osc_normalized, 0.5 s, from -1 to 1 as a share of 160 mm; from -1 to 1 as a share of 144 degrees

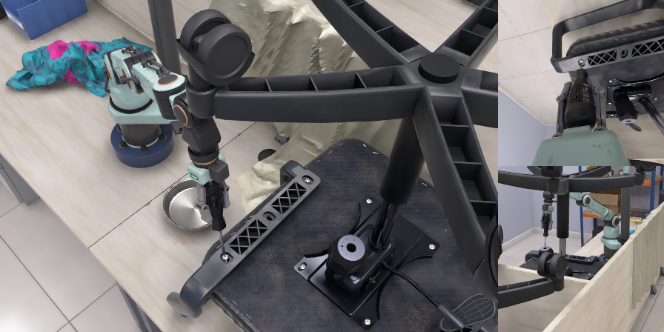R 460 235 1136, 18 9 -98, -74 67 -7, 31. Camera 910 288 1828, -61 1 -79, 1 100 0

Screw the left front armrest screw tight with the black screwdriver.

[0.000, 0.000, 0.003, -0.077, -0.042, 0.425, 0.53]
